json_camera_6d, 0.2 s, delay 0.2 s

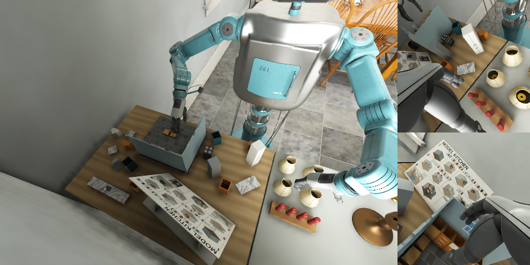R -83 -34 854, 7 67 74, -35 71 -61, 69, tips 15 5 125, 24 88 126, 6 89 126. L 411 206 610, 35 68 65, 75 21 -63, 96, tips 15 12 123, 21 -106 124, 4 -106 125. Base. Camera 917, -6 -56 -82
{"right": {"position": [-0.083, -0.034, 0.854], "rotation": [0.933, 0.222, -0.285, -0.355, 0.707, -0.612], "gripper": 0.069, "thumb": [0.015, 0.005, 0.125], "index": [0.024, 0.088, 0.126], "middle": [0.006, 0.089, 0.126]}, "left": {"position": [0.411, 0.206, 0.610], "rotation": [0.564, -0.702, 0.435, 0.750, 0.215, -0.626], "gripper": 0.096, "thumb": [0.015, 0.012, 0.123], "index": [0.021, -0.106, 0.124], "middle": [0.004, -0.106, 0.125]}, "base": [0.000, 0.000, 0.000]}

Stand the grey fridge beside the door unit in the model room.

{"right": {"position": [0.003, 0.035, 0.801], "rotation": [0.973, -0.179, -0.146, 0.053, 0.789, -0.613], "gripper": 0.069, "thumb": [0.015, 0.005, 0.125], "index": [0.024, 0.089, 0.126], "middle": [0.006, 0.089, 0.126]}, "left": {"position": [0.411, 0.207, 0.610], "rotation": [0.564, -0.702, 0.435, 0.750, 0.215, -0.625], "gripper": 0.096, "thumb": [0.015, 0.012, 0.123], "index": [0.021, -0.106, 0.124], "middle": [0.004, -0.106, 0.125]}, "base": [0.000, 0.000, 0.000]}
